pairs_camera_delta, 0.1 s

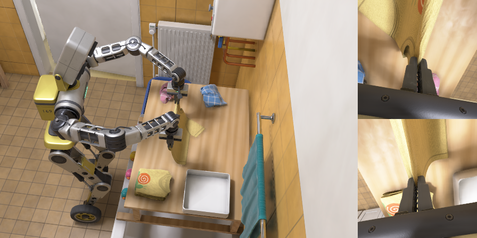R -43 132 1829, -4 62 78, 99 11 -4, 4. L -11 -98 2014, -4 62 78, -99 -11 4, 4. Base. Camera 2484, 4 -62 -78

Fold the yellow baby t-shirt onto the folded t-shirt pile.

R: position x=+0 y=-2 z=-3 rotation rx=-0.1 ry=+0.0 rz=+0.0 grip=-2 | L: position x=+0 y=-2 z=-2 rotation rx=+0.4 ry=-0.4 rz=+0.3 grip=-2 | base forward=+0 left=+0 turn_left=+0.0
